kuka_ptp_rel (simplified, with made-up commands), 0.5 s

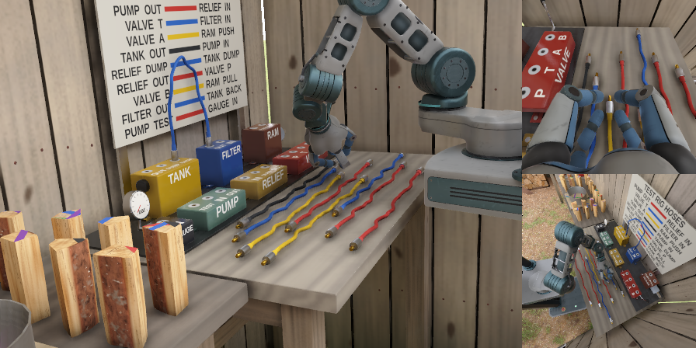R joints 21 -71 38 122 49 41 -123, 498 -43 66, 16 -71 -68, -79 32 -52, 33, tips 0 -26 157, 26 0 158, 0 26 158, -26 0 157. Torso joints 582. Base. Camera -335 1281 445, 62 -74 -26, -78 -63 -7

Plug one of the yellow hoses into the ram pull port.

PTP_REL {A1 -0.62, A2 0.36, A3 3.44, A4 -0.93, A5 -1.38, A6 -1.13, A7 2.17}
GRIP(33.1)
